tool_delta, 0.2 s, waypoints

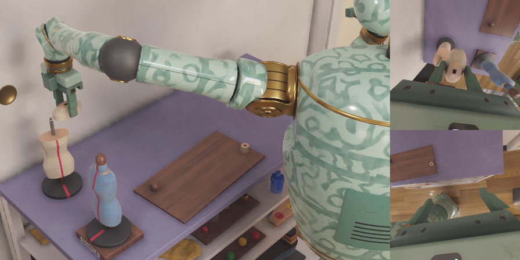R 419 849 1402, -30 92 24, 62 0 78, 110. L -330 886 1264, 1 100 0, 72 -1 -70, 45. Base. Camera 1173, 0 60 80, 100 0 0

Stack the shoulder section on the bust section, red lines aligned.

R500500500500500500500 L487475500501500519497 B500500500
